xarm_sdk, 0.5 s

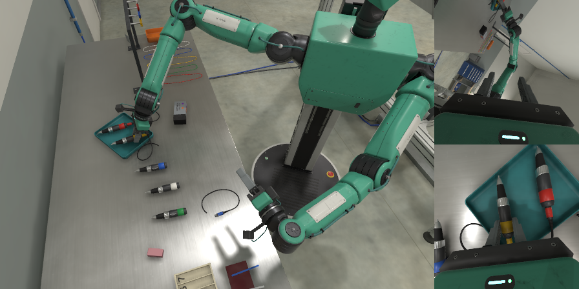R 410 -765 25, 27 -33 -91, -78 -63 0, 25. L 579 -255 234, -67 -74 -1, 30 -28 91, 52. Camera 999 -200 936, -57 -19 -80, -31 95 0
right.set_servo_cartesian([410.2, -765.0, 25.1, -179.7, -25.2, -51.1])
right.set_gripper_position(194)
left.set_servo_cartesian([579.0, -255.5, 233.6, 90.3, 24.5, -42.3])
left.set_gripper_position(401)

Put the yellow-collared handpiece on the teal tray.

right.set_servo_cartesian([410.0, -764.4, 21.3, -179.8, -25.3, -51.1])
right.set_gripper_position(271)
left.set_servo_cartesian([578.7, -254.8, 233.8, 90.4, 24.4, -42.3])
